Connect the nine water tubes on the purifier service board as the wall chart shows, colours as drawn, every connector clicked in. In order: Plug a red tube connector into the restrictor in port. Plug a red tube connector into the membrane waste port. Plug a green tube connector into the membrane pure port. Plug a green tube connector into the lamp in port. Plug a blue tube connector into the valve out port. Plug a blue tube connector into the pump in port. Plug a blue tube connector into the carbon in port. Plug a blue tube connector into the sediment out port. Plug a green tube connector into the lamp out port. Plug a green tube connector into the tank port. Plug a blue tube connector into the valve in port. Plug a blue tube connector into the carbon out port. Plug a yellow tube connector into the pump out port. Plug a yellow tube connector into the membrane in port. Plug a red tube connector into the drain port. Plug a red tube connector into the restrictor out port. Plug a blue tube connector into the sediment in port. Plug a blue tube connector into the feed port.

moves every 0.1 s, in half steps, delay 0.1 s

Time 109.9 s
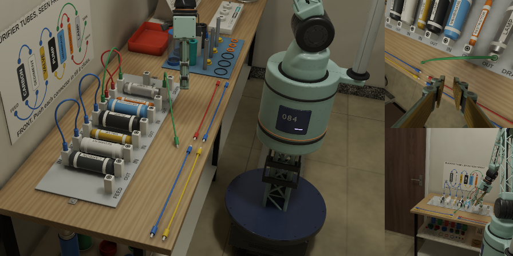C537 R505736631504593464509536593023e544547663

R495504438504552478500
R493504438504552480500
R491504440504552482500
R491506438504552482500
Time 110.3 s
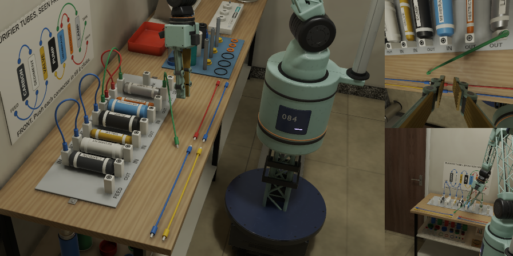C537 R504738618505594467550526583023e543548652

R489508438504552482500
R485512438506554482500
R485514440506556482500
R483518440504556484500
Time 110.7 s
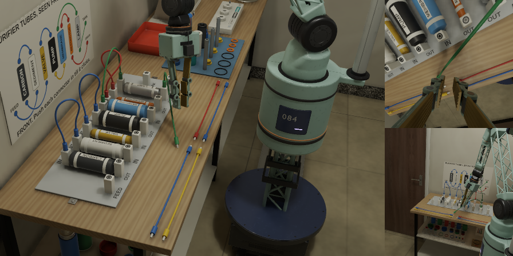C537 R502740604506595471581512557023e541550642

R485524442504552484500
R489524452502542488500
R490520468500526494500
R496510484498514498500
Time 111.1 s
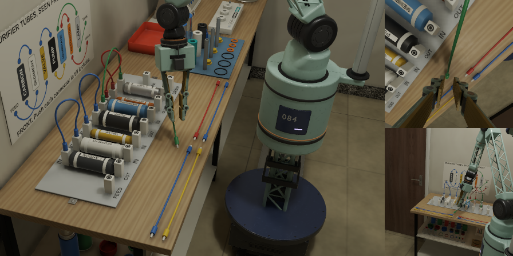C537 R499745593507596473597500526023e536555632

hold
R498500500
hold
hold
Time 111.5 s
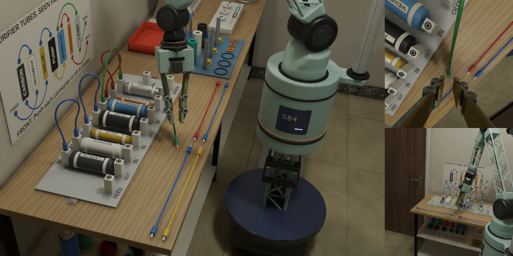C537 R499746592506596472598500522023e535556630

R502512496500498500500
R502526492
R502544486500496500500
R504554484498494500500
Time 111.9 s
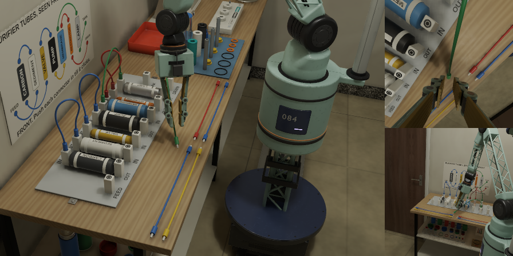C537 R499750590507596472597500523023e533558629

R502556484
R502548488500498500500
R502532490500498502500
R500518494
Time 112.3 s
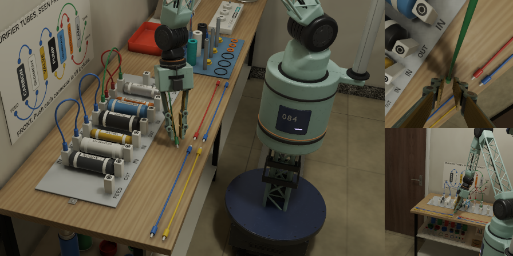C537 R500762587508596472597499526023e523567623

hold
R500500500
hold
hold
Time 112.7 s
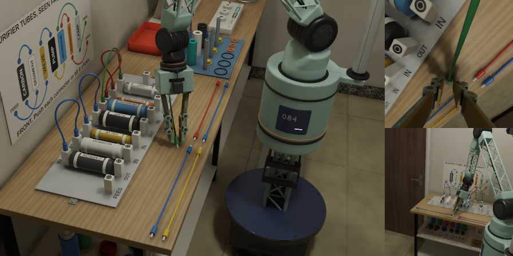C537 R500763587507596472597500526023e521568622

hold
R500500500500500500477
hold
hold
hold
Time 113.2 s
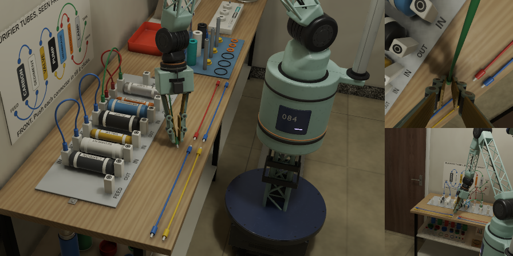C537 R500763587507596472597500526014e521568622

R500498500
R500492502
R498482506
R498466512
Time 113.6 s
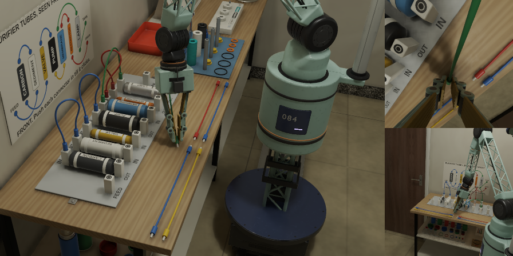C537 R500762587507596472597500526013e522568622

R498452516
R498446516
R498450516
R498464512
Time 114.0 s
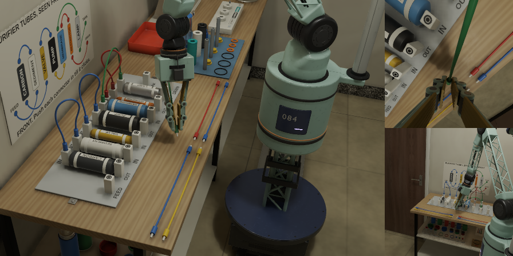C537 R499751590507596471597501526013e529560627

R498476506
R498490502500500498500
hold
hold
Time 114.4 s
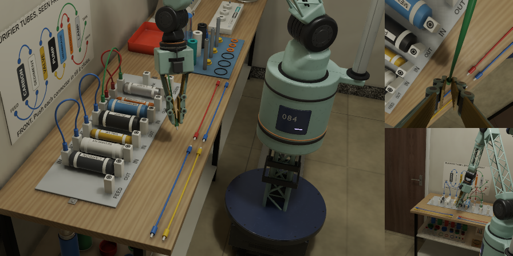C537 R499747592508596472597500526013e534557630

hold
R492494506500500498500
R482488514502500496500
R464482533506502492500
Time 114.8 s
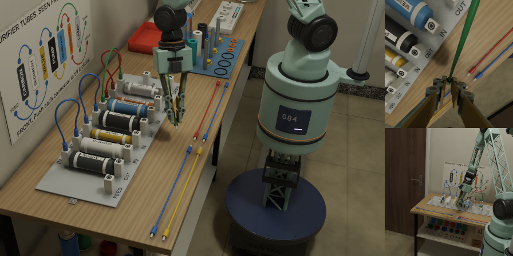C537 R497746592508596472597499526013e534557631

R451476547510504488500
R439474561514506486500
R437476569518506488500
R439480575524506488500
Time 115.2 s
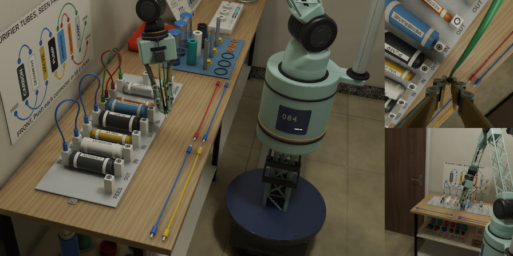C537 R486741603516596478597489522013e531557637

R443482577526508490500
R447484579528508492500
R453486583530506494500
R461490585532508498500
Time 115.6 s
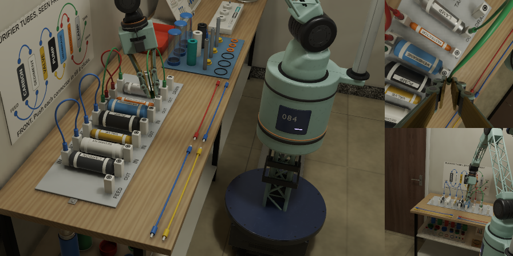C537 R475737618523597490597479515013e526560641

R467494587534508499500
R473494586538508501500
R477498586538508503500
R483500586540508507500
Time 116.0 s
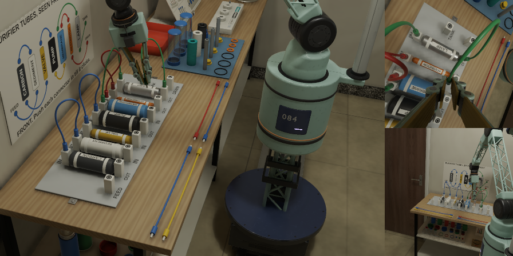C537 R467735640525596512597475501013e522563643

R489502590540508509500
R493504588540508513500
R497508588540506515500
R503514586536506517500
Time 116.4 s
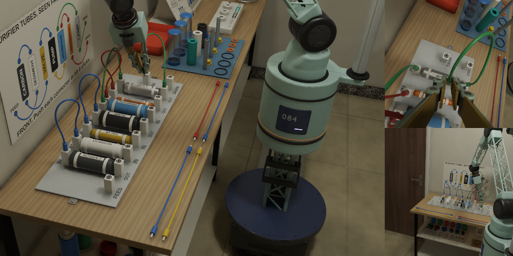C537 R465735659520592534598483488013e520564643

R507520582532504518500
R507524570524502514500
R507524554516502508500
R505522534508500504500
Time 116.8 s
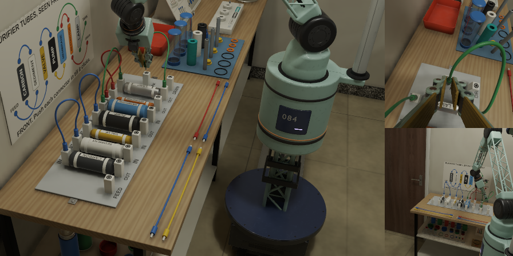C537 R466740676512586550598496482013e517566644

R504516518
hold
hold
hold
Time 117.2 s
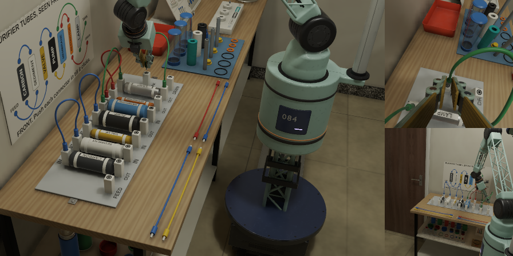C537 R466742680511584552598498483013e515568645

hold
hold
R500508500500500502500
R500514500
R500516500500500502500
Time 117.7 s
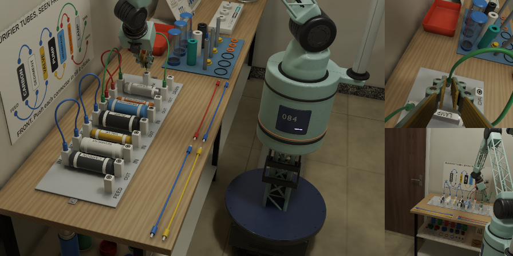C537 R466743680511584553598499482013e515569644

R500514500500500502500
R500514500
R500516500
R500518500
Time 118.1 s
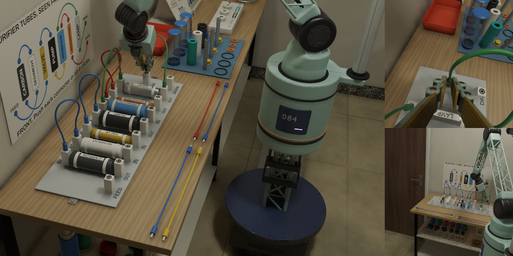C537 R466746680510584553598499482013e513570644

R500520500
R500520500
R500522500
R500516500
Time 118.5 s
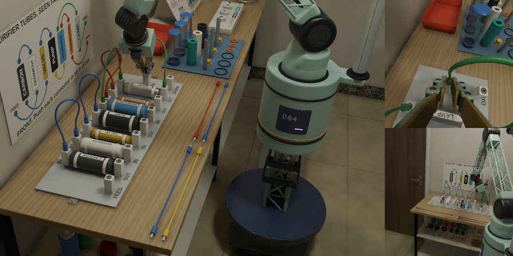C537 R466749680510584554598500483014e510573643

R500514500
R500506500
R500498500
R500496500
